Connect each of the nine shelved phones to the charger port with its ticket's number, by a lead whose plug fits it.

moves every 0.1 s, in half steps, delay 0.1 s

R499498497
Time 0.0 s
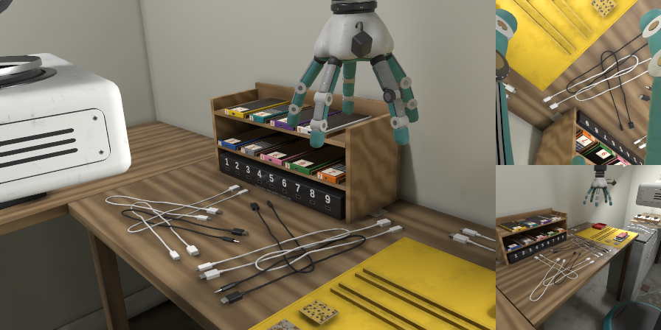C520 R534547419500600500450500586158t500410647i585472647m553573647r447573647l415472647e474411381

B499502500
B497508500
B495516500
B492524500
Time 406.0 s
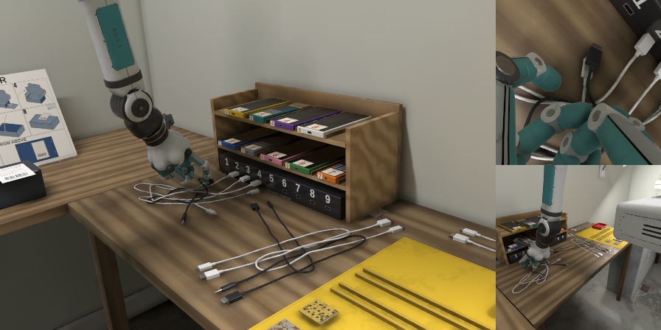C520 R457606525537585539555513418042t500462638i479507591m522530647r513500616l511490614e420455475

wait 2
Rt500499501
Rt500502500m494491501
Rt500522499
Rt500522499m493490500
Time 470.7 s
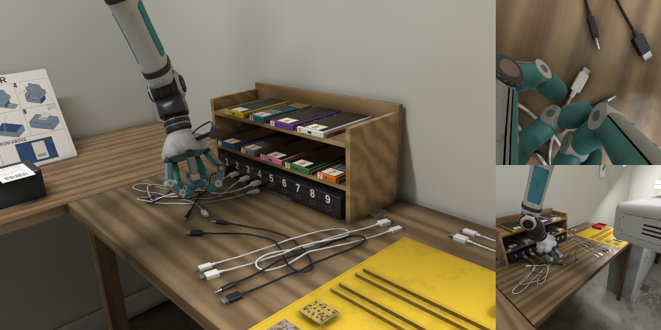C520 R465606496521589460402520491024t500470632i479507591m511513630r514500616l511490615e425464477

R513540480496500507500
R510532487
R507520495
R509508500
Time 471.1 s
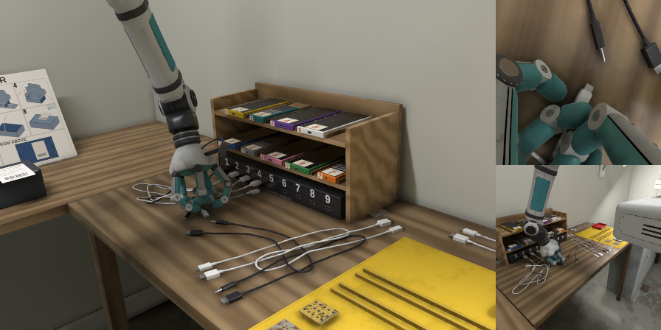C520 R467614493518589458402515491024t500470632i479507591m511513630r514500616l511490615e428470477

R510500503502500497500
R507496504503500495500
R501496503
R497496501501500498500
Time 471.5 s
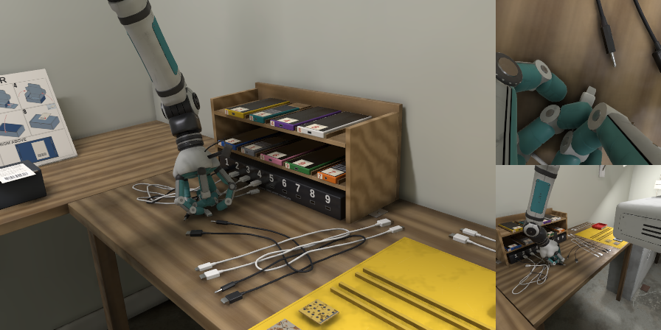C520 R469615494520589459402518491024t500470632i479507591m511513630r514500616l511490615e428471477

hold
hold
hold
R499498497501496498500
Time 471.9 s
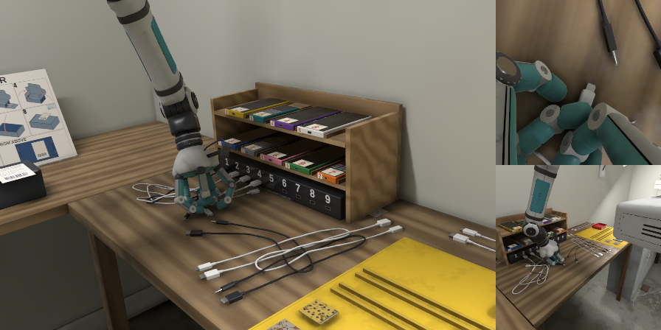C520 R469615495520589459402518491024t500470632i479507591m511513630r514500616l511490615e428471477

R497498496501490498500
R497500496501486498500
R497500496503484499500
R497500496503484499500
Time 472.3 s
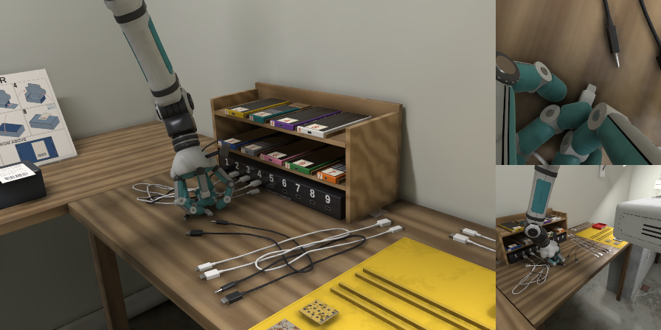C520 R469615494525589462404519482024t500470632i479507591m511513630r514500616l511490615e427469478

R497500498502484497500
R497502496501490498500
R499502497
hold
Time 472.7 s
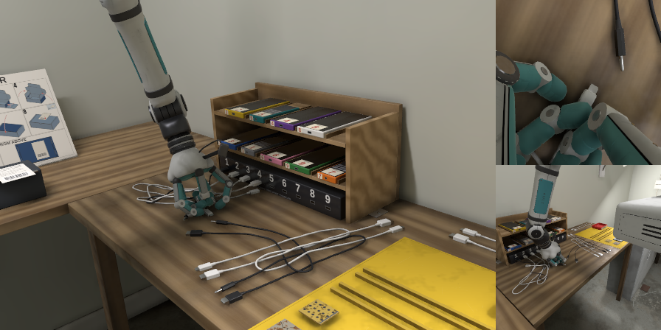C520 R469615494529589465405521475024t500470633i479507591m510512630r514500616l511490615e426468478

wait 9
Rt500506500
Rt500503504
Rt500503503
Rt500509497
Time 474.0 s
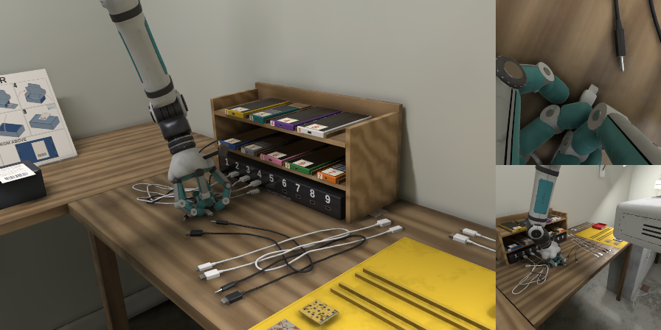C520 R469615494528589465405520475022t500474633i479507591m511512630r514500616l511490615e426468478

Rt500510496
R497502496500500500500t500509496
Rt500509495
Rt500509495
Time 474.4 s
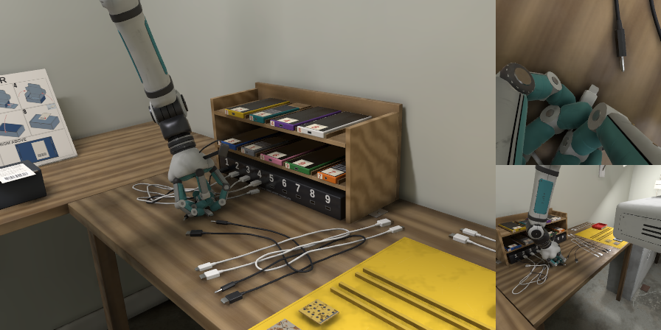C520 R469615495529589465405521475016t500482631i479507591m511512630r514500616l511490615e426468478

Rt500509496
Rt500508496
Rt500508496
R499500497t500508496
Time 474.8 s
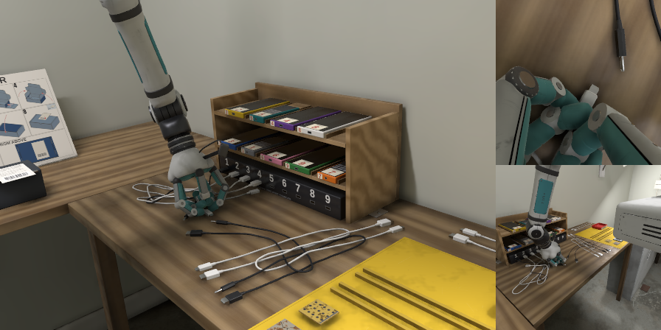C520 R469615495529589465405521475013t500487631i479507590m511512630r514501616l511490615e426468478

Rl502505495
Rt500508495
Rt500509494
Rm496496496
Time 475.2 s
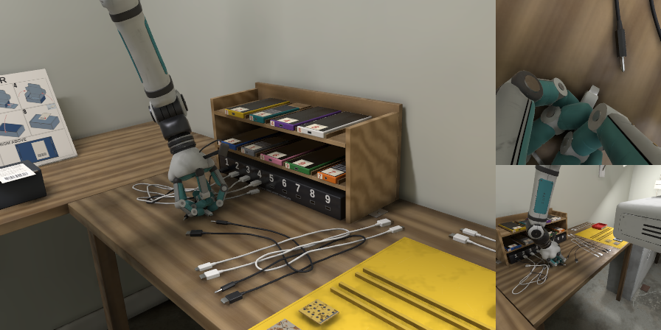C520 R469615495529589465405521475012t500489631i479507590m511513630r514501616l511490615e426468478

Rm496496496
Rt500507495m496496496
hold
R497504496
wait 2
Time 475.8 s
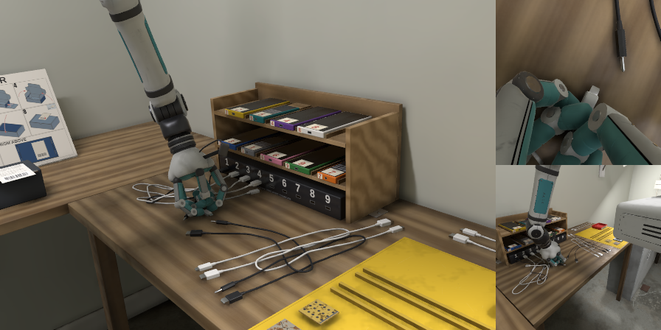C520 R469615495529589465405521475012t500490631i479507590m511513631r514501616l511490615e426468478

R497506496t500505497
R497504496
R497496496
R497486496
R500476496m496497496
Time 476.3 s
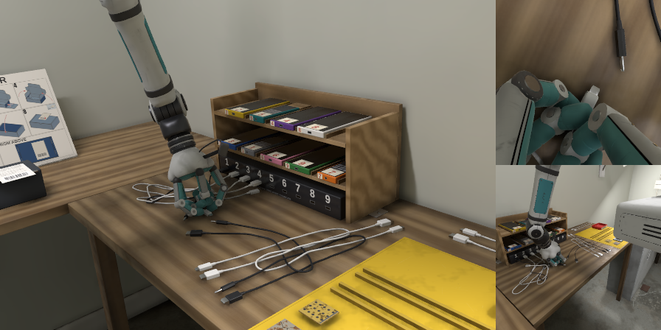C520 R469615495529589465405521475011t500490632i479507590m511513630r514501616l511490615e426467477

R499472497
R499482497
R499492497
hold
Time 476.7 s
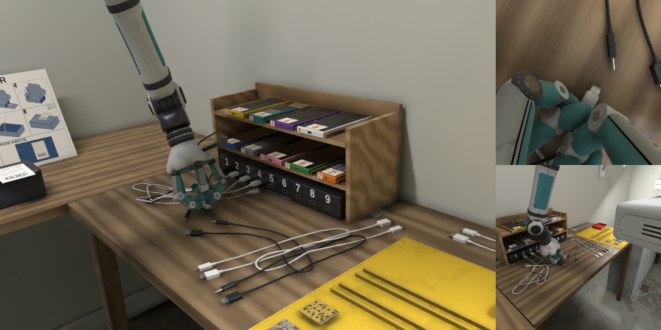C520 R469611494529589465405521475011t500490632i479507590m510513630r514501616l511490615e425464477

Rm496496496
hold
R501498498500498500500
R510498499500492500500
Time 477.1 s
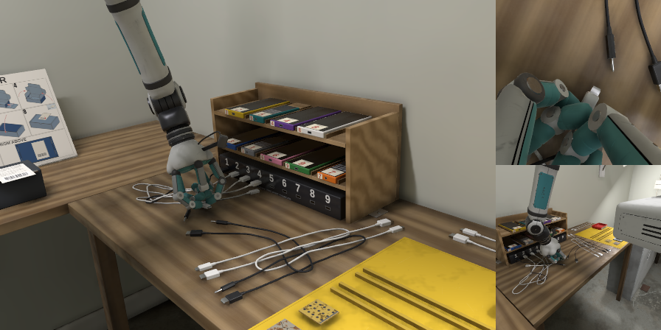C520 R469611494529589465405521475011t500490632i479507590m510514631r514501616l511490615e425464477

R522498501500486500500
R539500504499478502500
R550500505499470502500
R550502514499472502500m497497497
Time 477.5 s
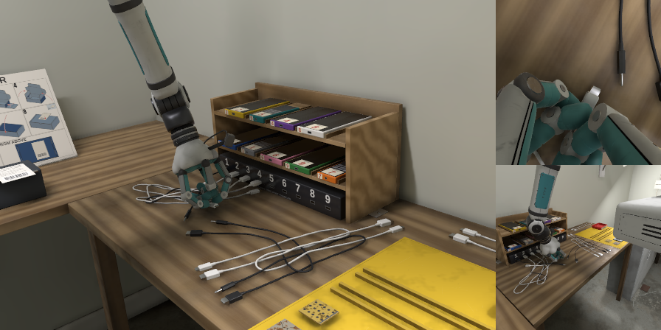C520 R474611495532589467408520465011t500490632i479507590m510514631r514501616l511490615e427465476

R540504522500478500500
R528504527500486500500
R515504527t500504497
R505502516
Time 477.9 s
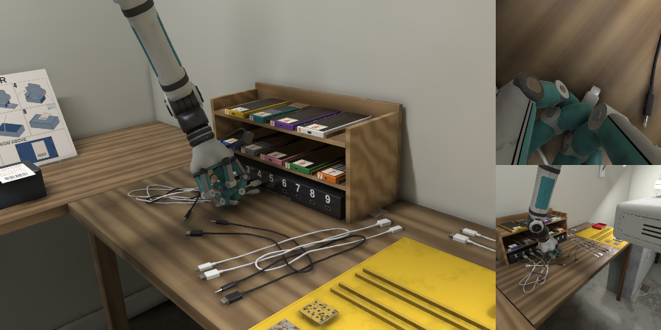C520 R483612501536589472416518450011t500491632i479507590m510514631r514501616l511490615e430469475

hold
hold
R499498497
hold
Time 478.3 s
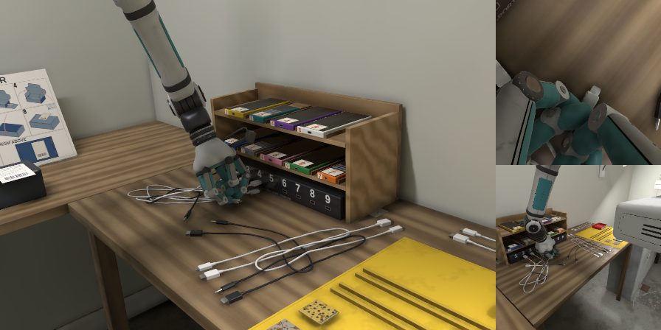C520 R484612503536589472416518450011t500491632i479507590m510514631r514501616l511490615e430470476

R500502500
R501504503
R499506502
R498508499
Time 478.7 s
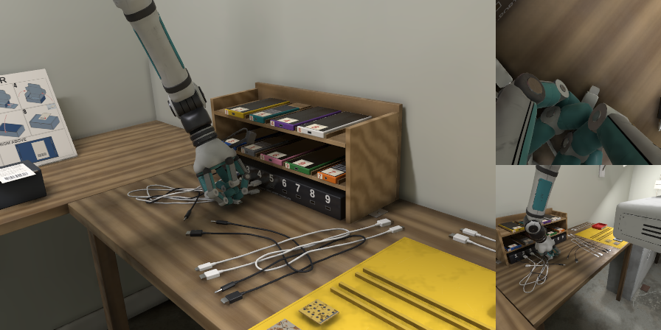C520 R484613503536589472416519450011t500491632i479507590m510514631r514501616l511490615e430471476

hold
hold
hold
Rt500503498m498498498r500498498l501502499
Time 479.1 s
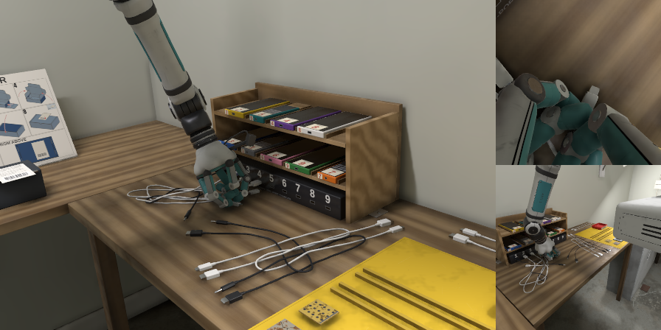C520 R484614503536589472416518450011t500491632i479507590m510514631r514501616l511490615e430472476

hold
hold
Rr500498499
hold
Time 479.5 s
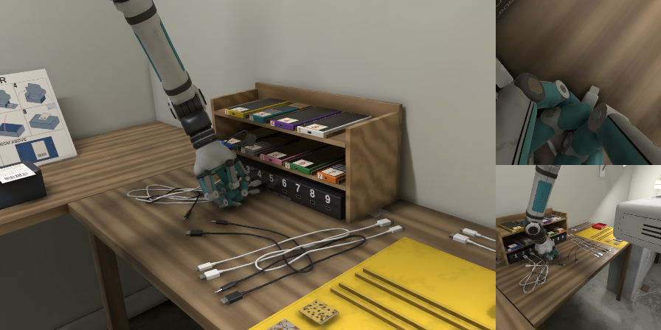C520 R484614503536589472416519450011t500491632i479507590m511514631r514502616l511490615e430472476

hold
Rm498498498
Rt500499500m499499500
Rm501501501
